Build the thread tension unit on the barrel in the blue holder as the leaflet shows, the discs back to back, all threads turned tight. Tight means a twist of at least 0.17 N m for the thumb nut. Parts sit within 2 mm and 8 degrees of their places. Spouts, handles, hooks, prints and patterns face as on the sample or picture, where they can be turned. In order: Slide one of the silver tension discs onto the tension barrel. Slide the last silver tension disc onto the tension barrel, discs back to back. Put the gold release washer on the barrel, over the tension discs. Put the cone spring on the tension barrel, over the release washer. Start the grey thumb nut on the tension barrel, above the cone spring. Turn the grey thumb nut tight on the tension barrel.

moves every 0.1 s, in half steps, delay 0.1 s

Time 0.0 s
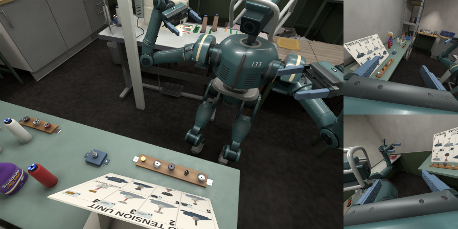C548 R522577443559521422419524446110e468638484 L588579352402520500501507600110e667638350

hold
B505499500
B516497500
B531494500
B544492500
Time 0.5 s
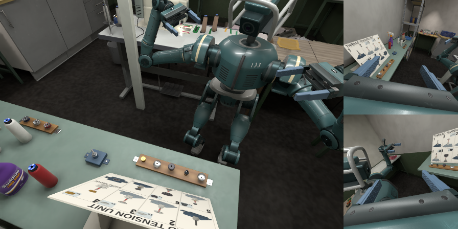C548 R520577439559521422419524446110e466638482 L585579349402520500501507600110e665638348

B552490500
B555489501
B551490501
B543492500
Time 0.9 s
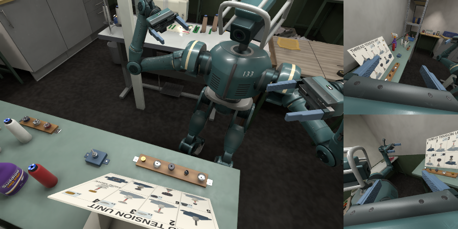C548 R505577421559521422420524446110e453638465 L571579331402520500501507600110e652638331

B530495500
B515497500
hold
hold
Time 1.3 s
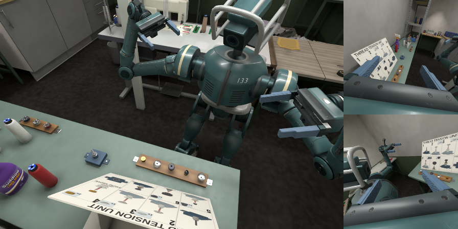C548 R498577411559521422420524446110e444638453 L564579321402520500501507600110e643638319

hold
hold
hold
R501502498500500500460
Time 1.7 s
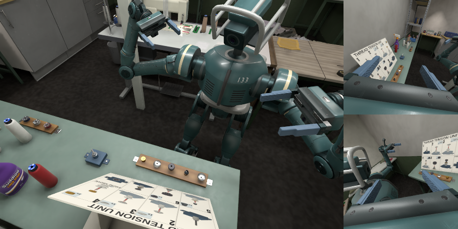C548 R498577412559521422420524446110e444638453 L564579322402520500501507600110e643638320

R499508487502502501460
R496518473503504502460
R495532453506506506460
R495544436509508508460
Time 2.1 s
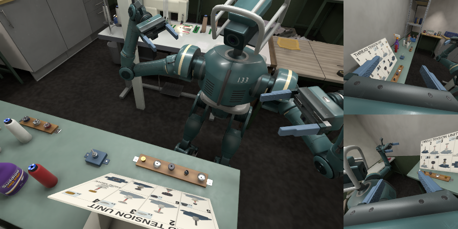C548 R498580408557523421418524448086e444639453 L564579322402520500501507600110e643638320

R494552423512510511460
R493558413512512511500
R493560411512514511500
R493562411512514511500
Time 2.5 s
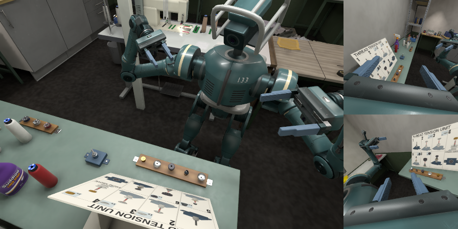C548 R497592391549534420413521456050e445642453 L564579322402520500501507600110e643638320

R493562411514512512500
R493560411514512512500e492472502
R490560411511514512500e492476483
R490560411511514512500e493486457
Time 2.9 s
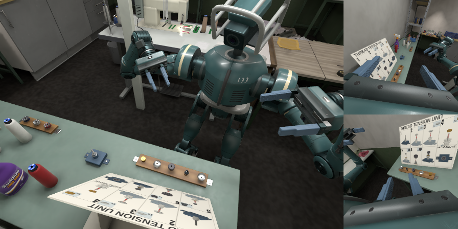C548 R495605374540545420408518464041e444639454 L564579322402520500501507600110e643638320

R493560411512512511500e496498435
R493560411512512511500e502508422
R491562410512514511500e508516416
R493562411512514511500
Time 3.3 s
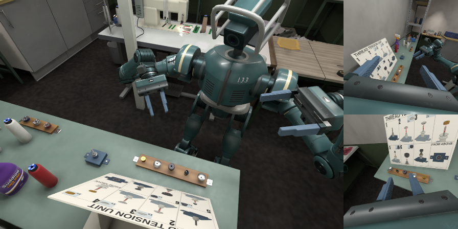C548 R493620352527556422404512475041e444638441 L564579322402520500501507600110e643638320

R493566413514514512500
R493568418513514513500
R490572428511512512500
R491572441511512509500
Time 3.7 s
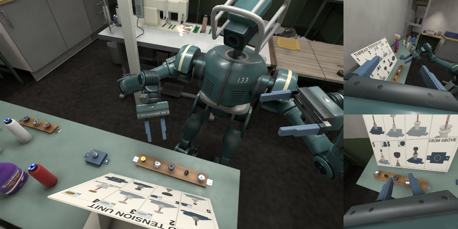C548 R492635334515566426401505485041e447642425 L564579322402520500501507600110e643638320

R495566461509510508500
R498556477506508506500
R498540489505506503500
R498524496503502502500
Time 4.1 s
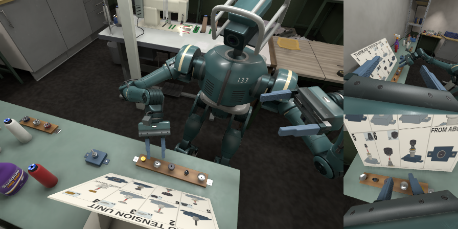C548 R491648327506571429400501492041e450646419 L564579322402520500501507600110e643638320

R500512500
hold
hold
hold
R499512502
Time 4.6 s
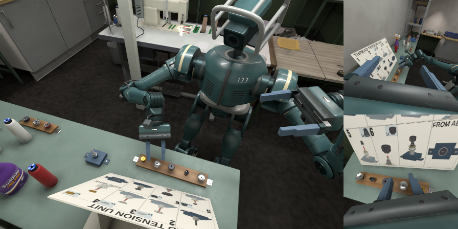C548 R491651326506571430400500492041e451647419 L564579322402520500501507600110e643638320

R499526504
R502538504
R502540501500502500500
R500536500
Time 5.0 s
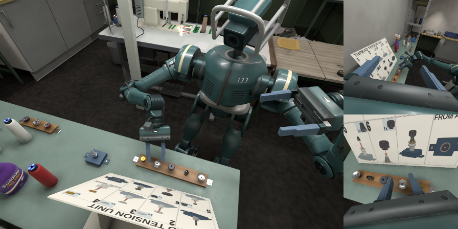C548 R491656327506571430400500492041e451649421 L564579322402520500501507600110e643638320

R499532502
R500522500
R500514500
hold
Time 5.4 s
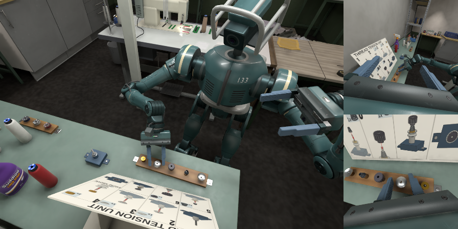C548 R491662327505571430400500493041e451652424 L564579322402520500501507600110e643638320

hold
R500500500500500500486
hold
hold
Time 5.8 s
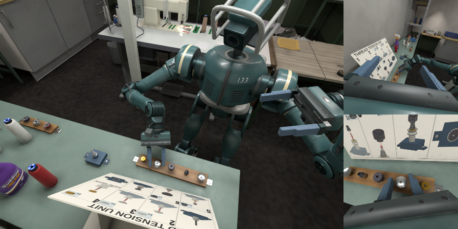C548 R491663327505571430400500493036e451653424 L564579322402520500501507600110e643638320

hold
hold
hold
R500488500
R499472502
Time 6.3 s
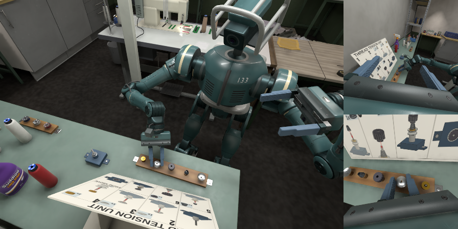C548 R491663327505571430400500493029e452653424 L564579322402520500501507600110e643638320

R497454501500506500500
R492444502500510500500
R469434503500516500500
R442434507500520500500
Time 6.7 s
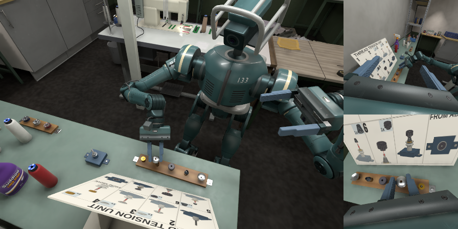C548 R489652327501571430400500498029e451649421 L564579322402520500501507600110e643638320

R420454509500522500500
R404472510500522500500
R396486512500522500500
R394492511500522500500
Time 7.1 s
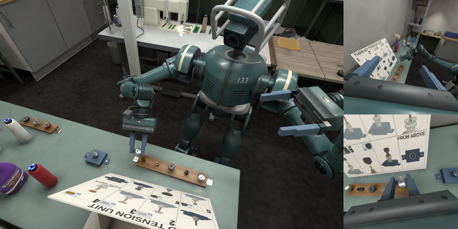C548 R470643329490571431401500515029e448643423 L564579322402520500501507600110e643638320

R396496512500522500500
R397496510500524500500
R398496511500522500500
R404498510499520502500
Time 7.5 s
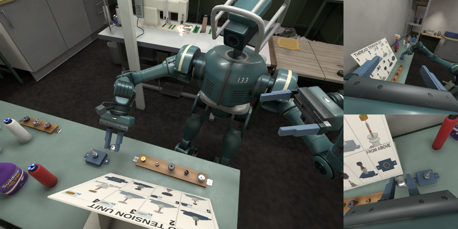C548 R447642332478571433405500532029e445641431 L564579322402520500501507600110e643638320

R418502510499518502500
R432508508500516500500
R451516505500514500500
R466522504502510501500
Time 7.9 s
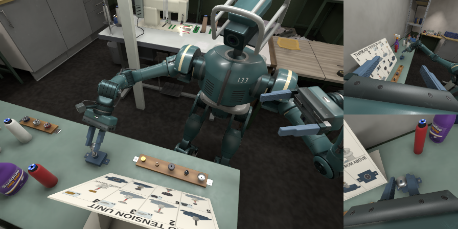C548 R430643334470571437410500543029e444639434 L564579322402520500501507600110e643638320

R484522502
R496518499500502500500
R500512500
hold
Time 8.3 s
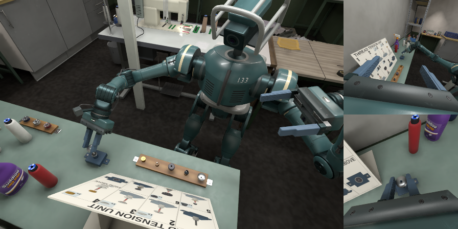C548 R427647334467571438411500546029e445640435 L564579322402520500501507600110e643638320

hold
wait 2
R500504500
R501508498
R499512497
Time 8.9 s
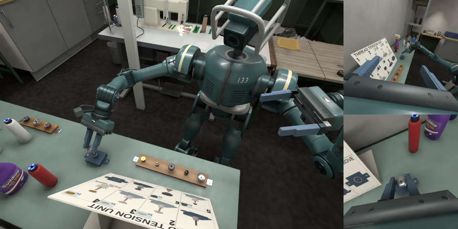C548 R427648334467571438412500547029e445641436 L564579322402520500501507600110e643638320

R498512499
R500510500
R500508500
R500506500
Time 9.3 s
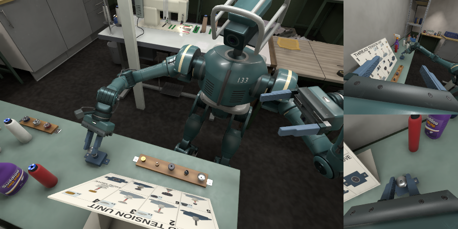C548 R427650334467571438411500547029e445641436 L564579322402520500501507600110e643638320

hold
hold
R500512500
R500524500
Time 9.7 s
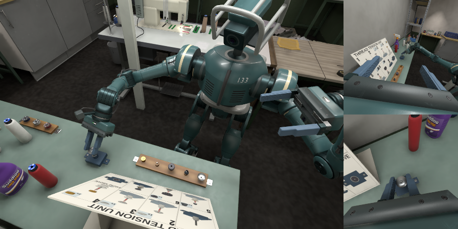C548 R427651334467571438411500547029e445642436 L564579322402520500501507600110e643638320

R500530500
R500528500
R500520500
R500514500
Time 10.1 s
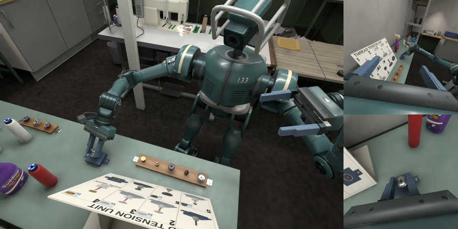C548 R427657334467571438411500546029e445644438 L564579322402520500501507600110e643638320

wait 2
R500504500500500500500
hold
R500504500500500500510
hold
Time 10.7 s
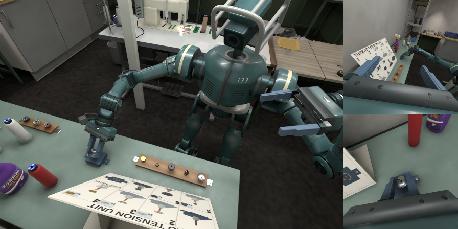C548 R427658334467571438411500546029e445644438 L564579322402520500501507600110e643638320

hold
hold
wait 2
R500484500
R500466500
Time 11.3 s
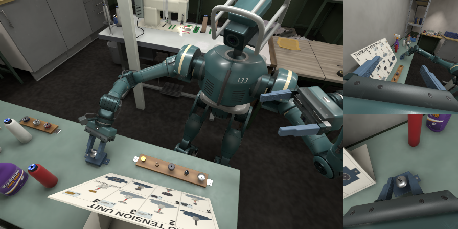C548 R427658334467571438411500546039e445644439 L564579322402520500501507600110e643638320

R500442500500498500500
R508430498500496500500
R543438493500488500500
R579458486500480500503
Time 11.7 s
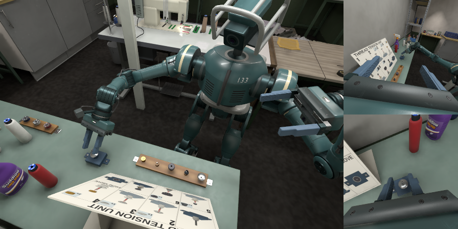C548 R428647334468571437411500545039e445641436 L564579322402520500501507600110e643638320

R597482481500476500500
R604498481500476500500
R607508480500476500500
R605510479500474500500
